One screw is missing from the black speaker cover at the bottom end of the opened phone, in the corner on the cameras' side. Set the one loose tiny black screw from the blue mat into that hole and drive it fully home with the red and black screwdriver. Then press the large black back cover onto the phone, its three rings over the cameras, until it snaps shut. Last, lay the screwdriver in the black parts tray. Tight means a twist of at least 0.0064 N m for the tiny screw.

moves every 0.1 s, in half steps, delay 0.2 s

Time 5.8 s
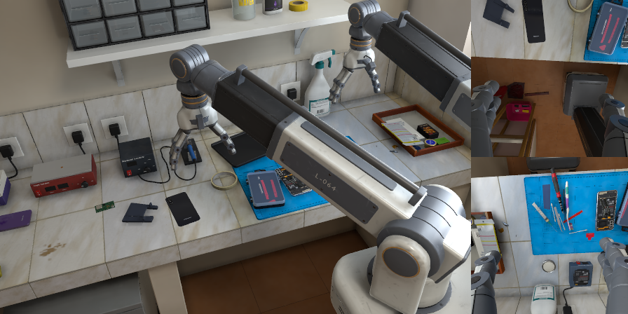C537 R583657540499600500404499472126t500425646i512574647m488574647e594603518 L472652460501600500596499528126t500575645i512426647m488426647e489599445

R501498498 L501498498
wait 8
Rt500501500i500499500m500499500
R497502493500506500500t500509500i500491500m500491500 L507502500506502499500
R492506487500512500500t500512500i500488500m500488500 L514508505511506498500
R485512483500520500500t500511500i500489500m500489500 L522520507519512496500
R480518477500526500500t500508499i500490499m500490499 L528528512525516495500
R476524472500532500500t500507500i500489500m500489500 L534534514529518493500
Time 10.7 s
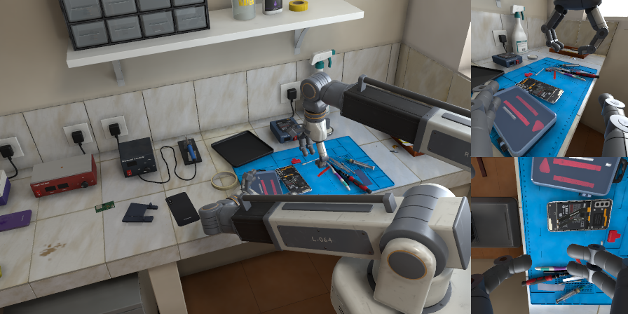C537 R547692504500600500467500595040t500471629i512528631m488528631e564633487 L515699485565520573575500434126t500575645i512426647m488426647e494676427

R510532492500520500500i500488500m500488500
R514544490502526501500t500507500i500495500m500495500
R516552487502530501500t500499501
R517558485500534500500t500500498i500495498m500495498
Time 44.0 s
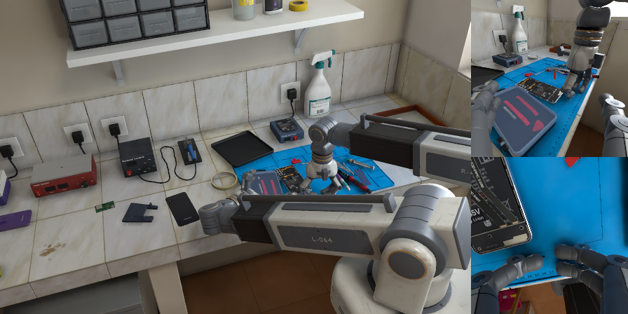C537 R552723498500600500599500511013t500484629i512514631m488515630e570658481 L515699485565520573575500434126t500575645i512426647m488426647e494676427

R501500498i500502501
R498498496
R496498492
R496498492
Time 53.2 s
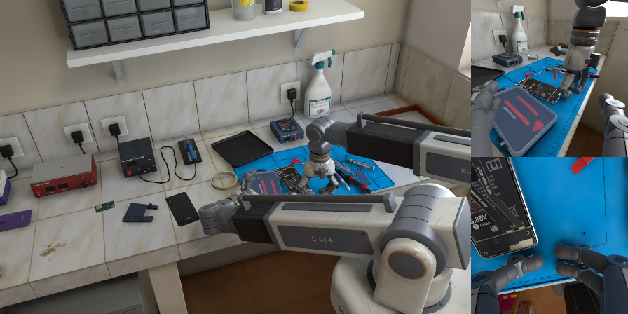C537 R550723499500600500599500511013t500484629i512514631m488515630e568658482 L515699485565520573575500434126t500575645i512426647m488426647e494676427

Ri500500499
hold
Ri500501500
Rt500499500
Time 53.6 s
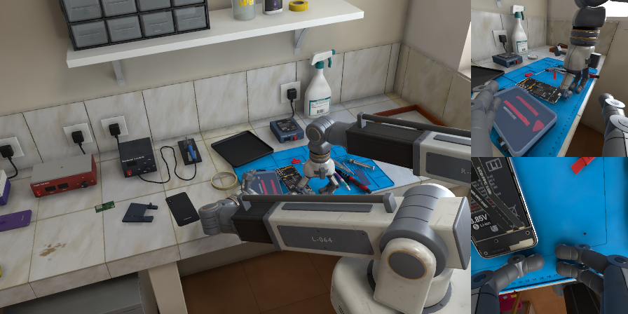C537 R550723499500600500599500511012t500485629i512514630m488515630e568658482 L515699485565520573575500434126t500575645i512426647m488426647e494676427

hold
hold
hold
hold
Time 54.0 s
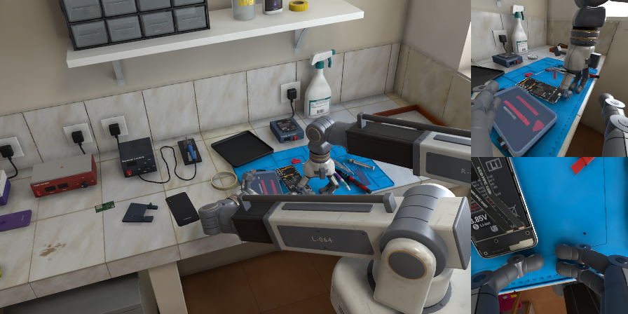C537 R550723499500600500599500511013t500484629i512515630m488515630e568658482 L515699485565520573575500434126t500575645i512426647m488426647e494676427

hold
Rt500500501
hold
hold
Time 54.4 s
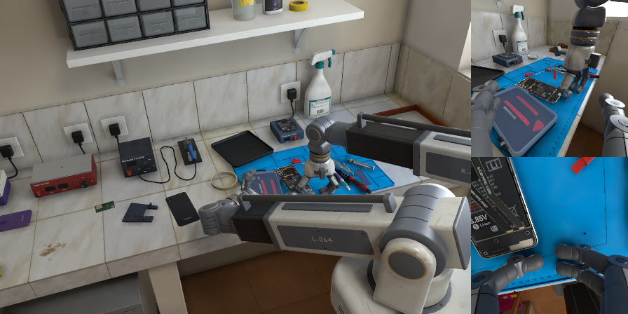C537 R550723499500600500599500511013t500484629i512515630m488515630e568658482 L515699485565520573575500434126t500575645i512426647m488426647e494676427

hold
hold
hold
hold
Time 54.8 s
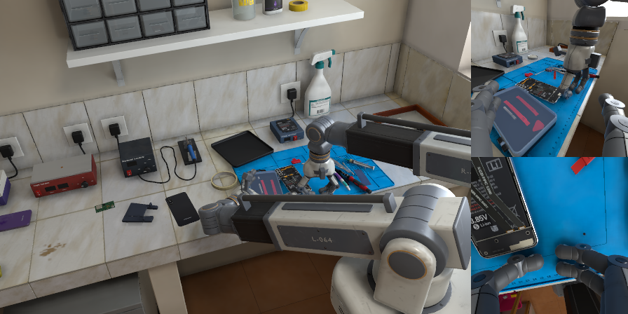C537 R550723499500600500599500511013t500485630i512515630m488515630e568658482 L515699485565520573575500434126t500575645i512426647m488426647e494676427

hold
hold
hold
hold
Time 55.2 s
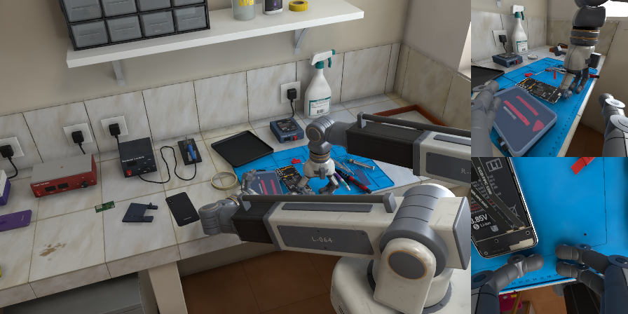C537 R550723499500600500599500511013t500485630i512515630m488515630e568658482 L515699485565520573575500434126t500575645i512426647m488426647e494676427

hold
hold
Rt500499500
hold
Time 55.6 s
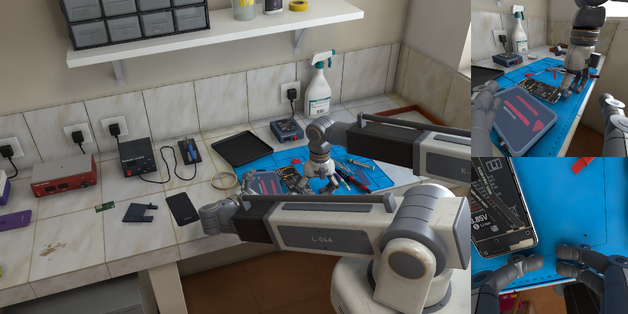C537 R550723499500600500599500511013t500485630i512515630m488515630e568658482 L515699485565520573575500434126t500575645i512426647m488426647e494676427

hold
hold
hold
hold
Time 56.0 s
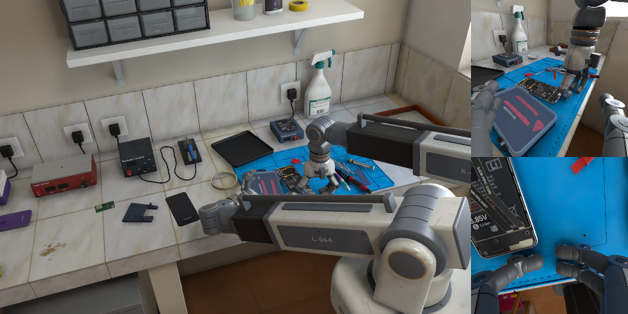C537 R550723499500600500599500511014t500484629i512515630m488515630e568658482 L515699485565520573575500434126t500575645i512426647m488426647e494676427

hold
hold
hold
hold
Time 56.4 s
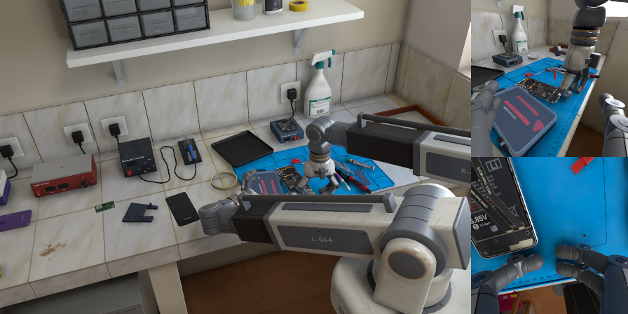C537 R550723499500600500599500511014t500484629i512515630m488515630e568658482 L515699485565520573575500434126t500575645i512426647m488426647e494676427

hold
hold
hold
hold
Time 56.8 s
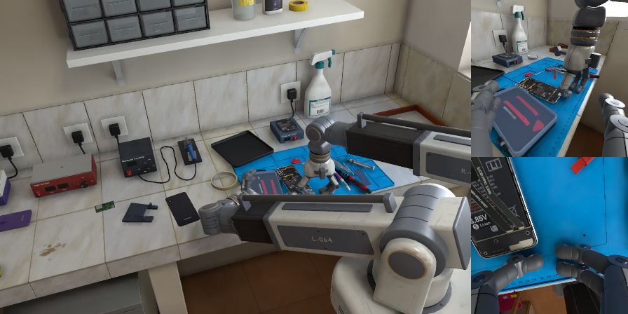C537 R550723499500600500599500511014t500484629i512515630m488515630e568658482 L515699485565520573575500434126t500575645i512426647m488426647e494676427

hold
Rt500500501
hold
hold
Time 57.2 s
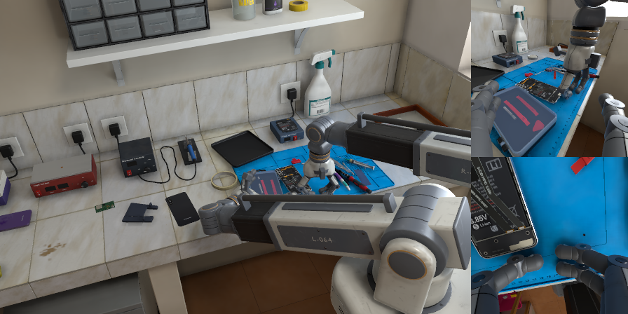C537 R550723499500600500599500511014t500484629i512515630m488515630e568658482 L515699485565520573575500434126t500575645i512426647m488426647e494676427

hold
hold
hold
hold
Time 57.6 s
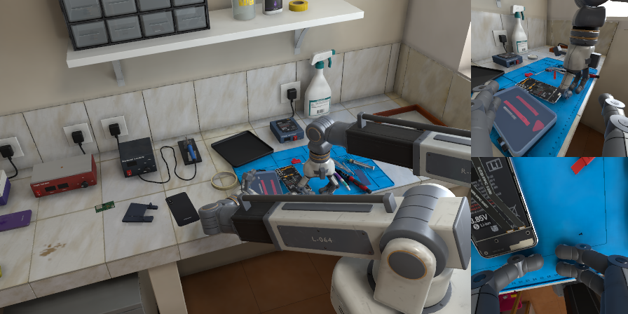C537 R550723499500600500599500511013t500485630i512515630m488515630e568658482 L515699485565520573575500434126t500575645i512426647m488426647e494676427

hold
hold
hold
hold
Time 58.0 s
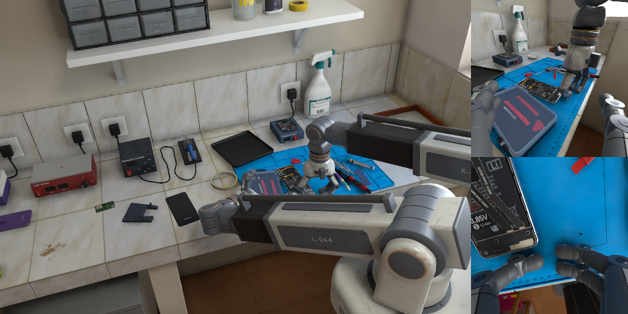C537 R550723499500600500599500511013t500485630i512515630m488515630e568658482 L515699485565520573575500434126t500575645i512426647m488426647e494676427

hold
hold
Rt500499500
hold
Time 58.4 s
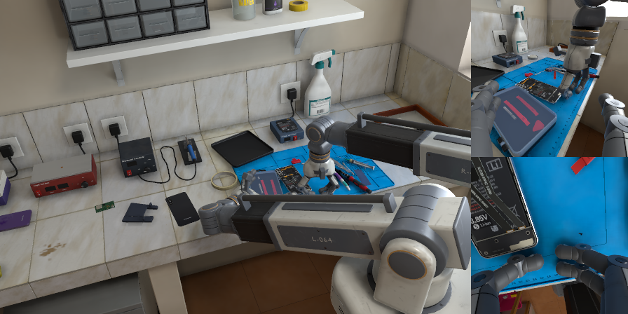C537 R550723499500600500599500511013t500485630i512515630m488515630e568658482 L515699485565520573575500434126t500575645i512426647m488426647e494676427

hold
hold
Rt500501500
Rt500501500
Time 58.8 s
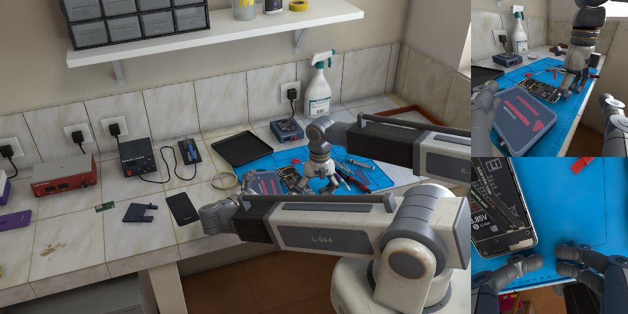C537 R550723499500600500599500511014t500484629i512515630m488515630e568658482 L515699485565520573575500434126t500575645i512426647m488426647e494676427

Rt500501500
Rt500499500
Rt500499500
hold
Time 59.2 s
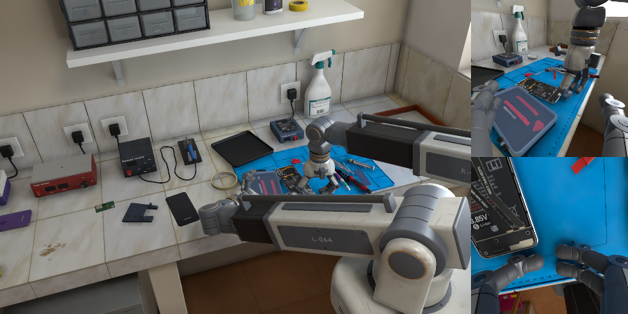C537 R550723499500600500599500511013t500485629i512515630m488515630e568658482 L515699485565520573575500434126t500575645i512426647m488426647e494676427

hold
hold
hold
hold
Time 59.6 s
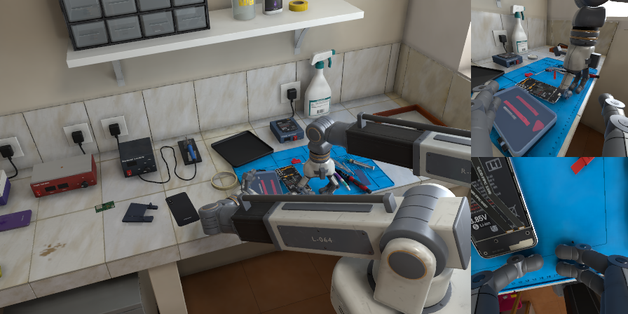C537 R550723499500600500599500511014t500484629i512515630m488515630e568658482 L515699485565520573575500434126t500575645i512426647m488426647e494676427

hold
Rt500500501
hold
hold
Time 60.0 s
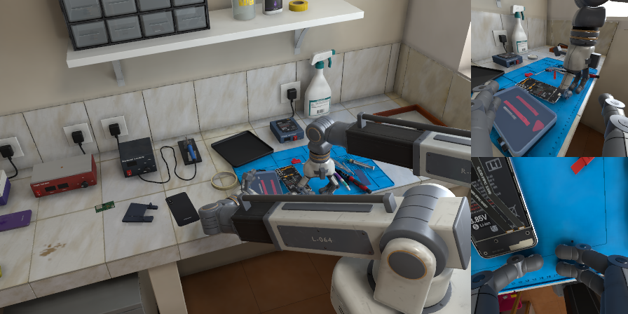C537 R550723499500600500599500511014t500484629i512515630m488515630e568658482 L515699485565520573575500434126t500575645i512426647m488426647e494676427

hold
hold
hold
hold
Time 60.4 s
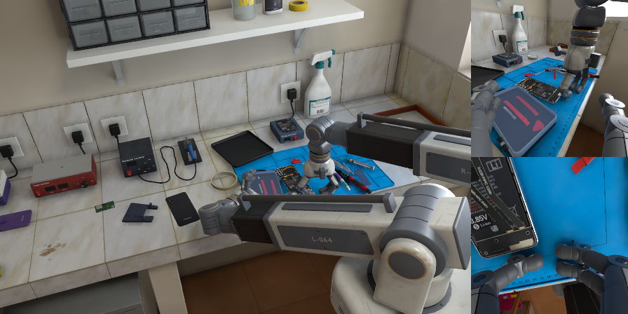C537 R550723499500600500599500511013t500484630i512515630m488515630e568658482 L515699485565520573575500434126t500575645i512426647m488426647e494676427

hold
hold
hold
hold
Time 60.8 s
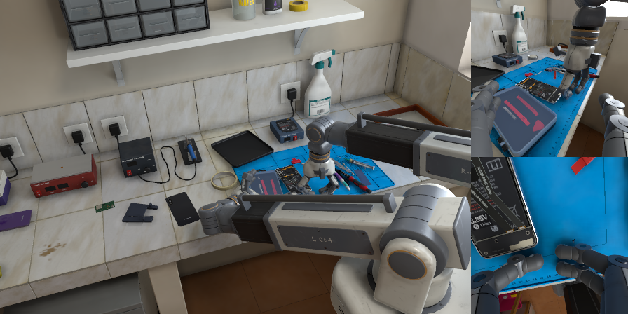C537 R550723499500600500599500511013t500484630i512515630m488515630e568658482 L515699485565520573575500434126t500575645i512426647m488426647e494676427

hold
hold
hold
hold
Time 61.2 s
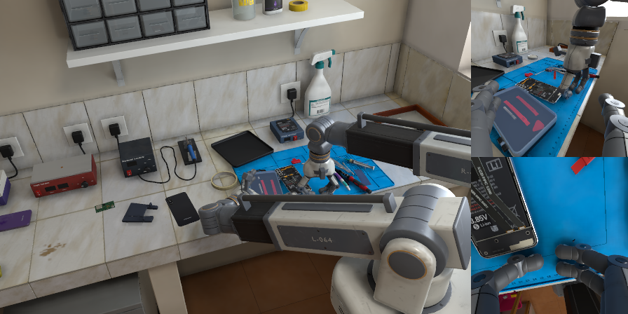C537 R550723499500600500599500511013t500484630i512515630m488515630e568658482 L515699485565520573575500434126t500575645i512426647m488426647e494676427

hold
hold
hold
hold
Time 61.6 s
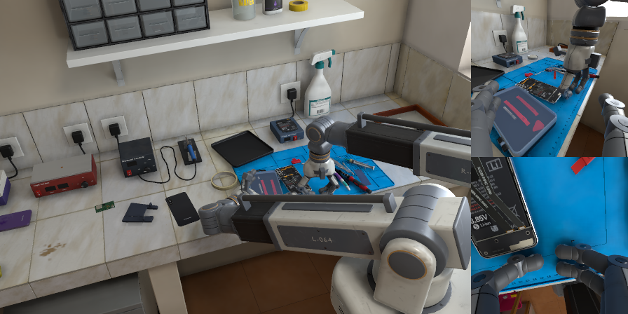C537 R550723499500600500599500511013t500484630i512515630m488515630e568658482 L515699485565520573575500434126t500575645i512426647m488426647e494676427

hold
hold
Rt500500499
hold
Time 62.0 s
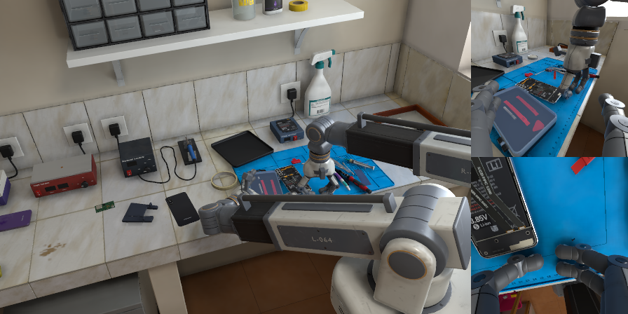C537 R550723499500600500599500511013t500484630i512515630m488515630e568658482 L515699485565520573575500434126t500575645i512426647m488426647e494676427

hold
Rt500500501
hold
hold
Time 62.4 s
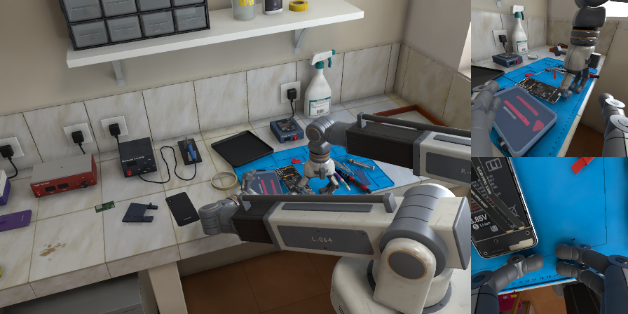C537 R550723499500600500599500511013t500485629i512515630m488515630e568658482 L515699485565520573575500434126t500575645i512426647m488426647e494676427

hold
hold
hold
hold
